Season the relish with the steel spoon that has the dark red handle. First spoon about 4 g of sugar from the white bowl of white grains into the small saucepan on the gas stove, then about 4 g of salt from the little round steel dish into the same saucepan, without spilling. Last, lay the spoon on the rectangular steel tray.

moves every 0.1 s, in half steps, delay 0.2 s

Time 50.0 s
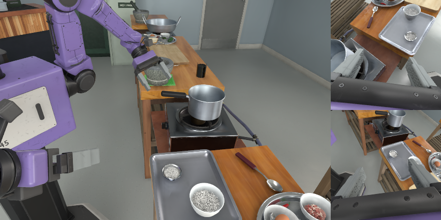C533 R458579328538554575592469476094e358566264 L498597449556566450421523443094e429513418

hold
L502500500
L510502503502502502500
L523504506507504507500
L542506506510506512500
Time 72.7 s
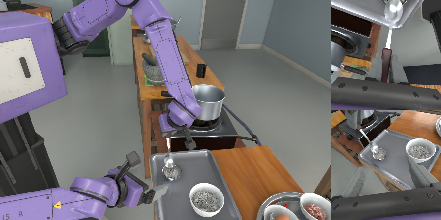C533 R494623352552554566579500438094e396563279 L506622401481581555405500467020e481512410

L502530502
L500522500
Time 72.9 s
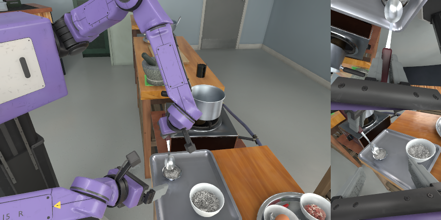C533 R494624352552554566579500438094e396563279 L506625402481581555405500467020e482514408

hold
hold
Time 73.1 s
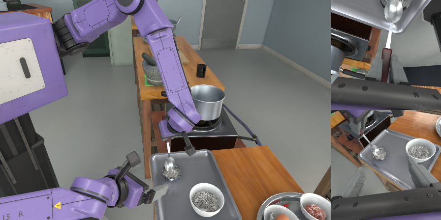C533 R494624351552554566578500438094e396563279 L506627402481581555405500467020e482514408

hold
hold
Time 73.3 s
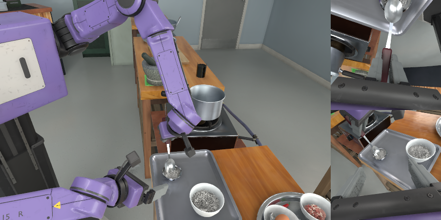C533 R494623352552554566579500438094e396563279 L506628402482582555405500467020e483515408

L499504504496498499500
L497508508488496500500
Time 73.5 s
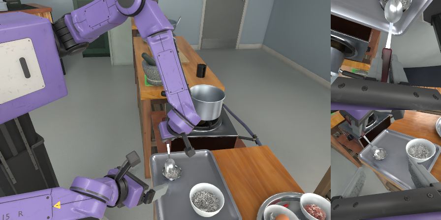C533 R494623352552554566579500438094e396563279 L506628402482582555405500467020e483515408

L496514514476492498500
L493518517468488499500
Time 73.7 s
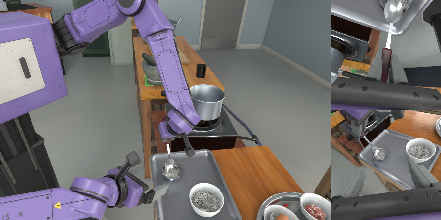C533 R494623351552554566579500438094e396563279 L506628402482582554406500467020e483515408

L493524519462484498500
L493526519459482502500
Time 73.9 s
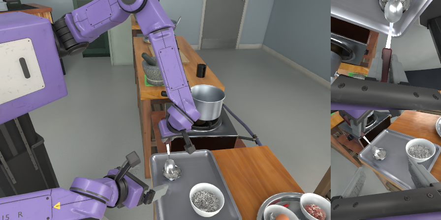C533 R494623351552554566579500438094e396563279 L506630403480587545407498464020e484514415

L495528517457480504500
L497530518457480506500
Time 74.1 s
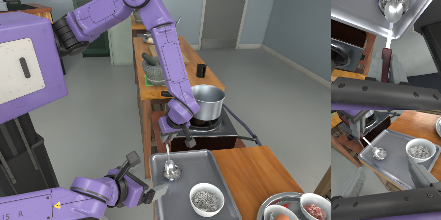C533 R494623352552554566579500438094e396563279 L505632404479591536408495461020e485513419

L499532518456480508500
L500534516456482508500
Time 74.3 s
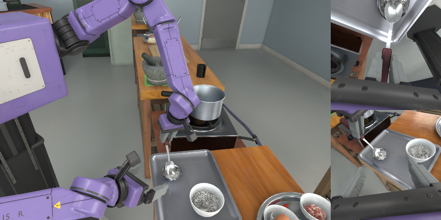C533 R494623352552554566579500438094e396563279 L505634406476594523411488457020e487513428

L499536518457484506500e501544611
L498536516459488502500e495544602
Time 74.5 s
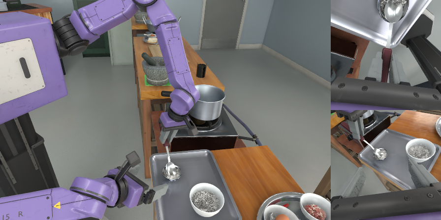C533 R494623352552554566579500438094e396563279 L505637407473596509413481454020e488515438

L496532514470498487500e489522571
L495526507480508473500e487494532
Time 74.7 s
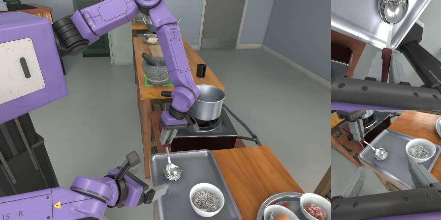C533 R494623352552554566579500438094e396563279 L505640409472596496416473453020e488519448

L493520505490516460500e489468492
L494518501492518456500
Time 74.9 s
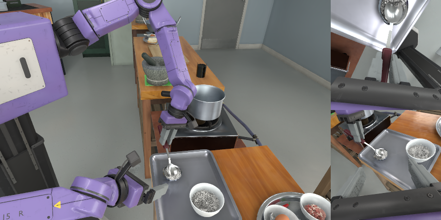C533 R494623352552554566579500438094e396563279 L504643410475596486415471455020e487523456

L493522503488514458500
L493526505482512461500
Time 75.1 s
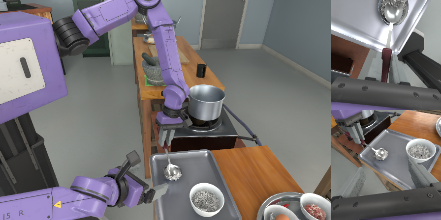C533 R494623352552554566579500438094e396563279 L504645411489598484409484461020e486519455

L493528507475508468500
L495524507473504476500
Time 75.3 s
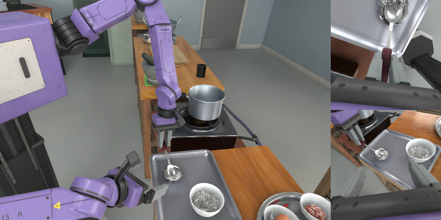C533 R494623351552554566579500438094e396563279 L503646411498598482407491464020e486517453

L495516505476502484500
L497506506
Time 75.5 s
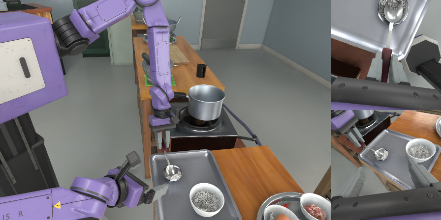C533 R494623352552554566579500438094e396563279 L503649412508596472406498467020e487515445

L497492508
L499478508504500501500
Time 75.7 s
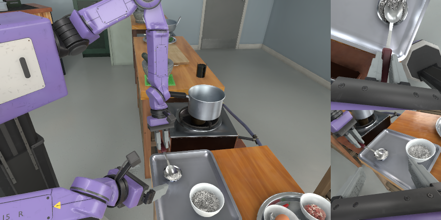C533 R494624351552554566579500438094e396563279 L502650412511594468405500467020e487516444

L499468508512500502500
L499464506512500504500
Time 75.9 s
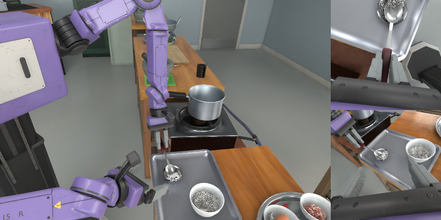C533 R494624352552554566579500438094e396563279 L502649413511593466405500468020e487516445

L497474504500500500500
L497486504484500496500
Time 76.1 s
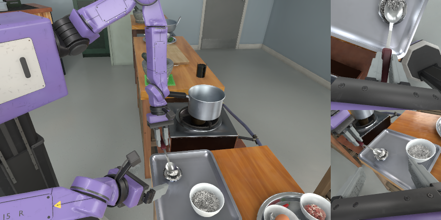C533 R494623352552554566579500438094e396563279 L502646413511595471405501468020e485512445

L499496504471500490500
L500500502463500488500e487536597
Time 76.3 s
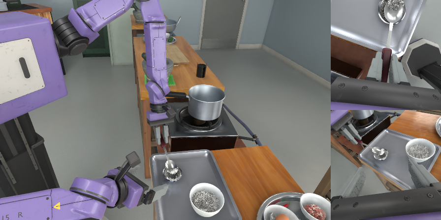C533 R494624351552554566579500438094e396563279 L502644413510595470405500467020e484511447

L500500500467500489500
L498500498475500492500
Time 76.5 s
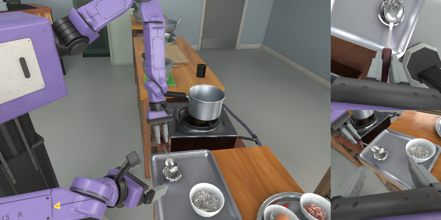C533 R494623352552554566579500438094e396563279 L502644414513591462405500468020e483512452

hold
L501500496494500497500
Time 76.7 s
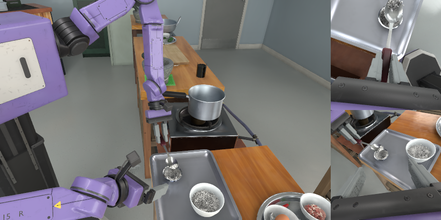C533 R494623352552554566579500438094e396563279 L502644414517586452405500468020e482517463

L500500498
hold
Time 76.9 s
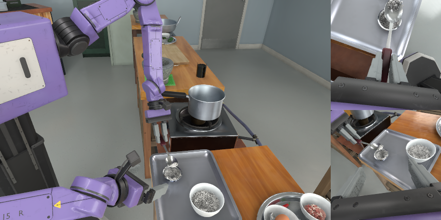C533 R494623352552554566579500438094e396563279 L502644414517585450405500468020e481517464

hold
hold
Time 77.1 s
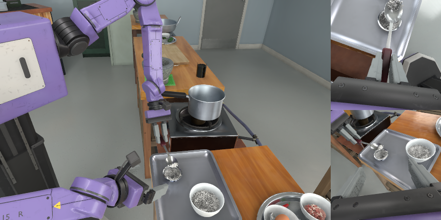C533 R494624351552554566578500438094e396563279 L502644413518584449405501468020e482518464

hold
hold
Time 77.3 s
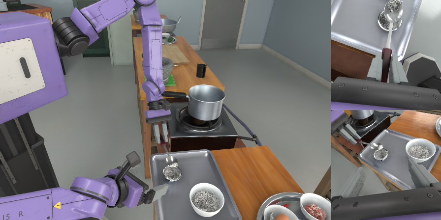C533 R494623352552554566579500438094e396563279 L502644414518584449405501468020e481518464

hold
L504492513
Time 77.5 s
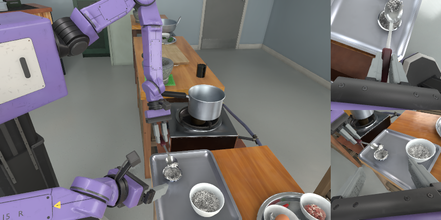C533 R494623352552554566579500438094e396563279 L502644413518584449405501468020e481518464

L512482528
L522466552498498500500
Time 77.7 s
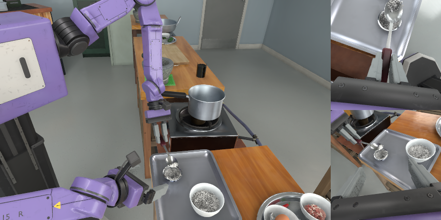C533 R494624351552554566578500438094e396563279 L502644414518584450405501468020e481517464

L532454570
L537444587
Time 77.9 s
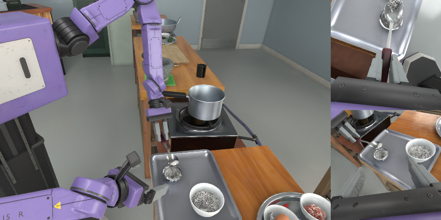C533 R494624351552554566579500438094e396563279 L503643416518584449405500467020e480517465

L540440595500498502500
L543438600502498502500
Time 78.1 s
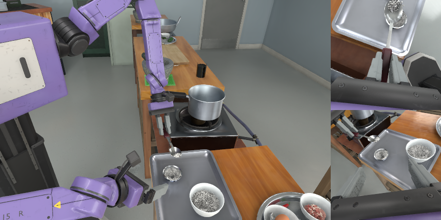C533 R494623352552554566579500438094e396563279 L507637424519584449406501467020e477510463

L547440604502496500500
L548444609502496500500
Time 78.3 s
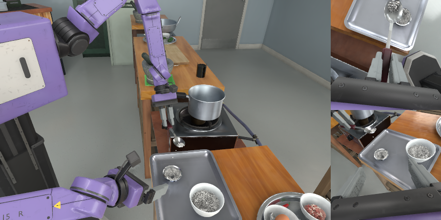C533 R494624351552554566579500438094e396563279 L510632433518584449406500466020e476505459

L548448610502496500500
L548452612504498501500e501498492
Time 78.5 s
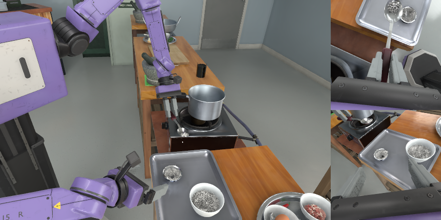C533 R494624351552554566579500438094e396563279 L514627442519584450406500465020e474503457

L550456613506498499500
L549462615506498499500
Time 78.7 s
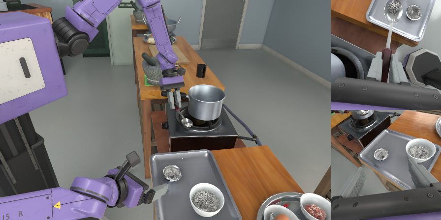C533 R494623352552554566579500438094e396563279 L517624449519585450407500464020e474502457

L551468615506496499500
L551472617508496499500
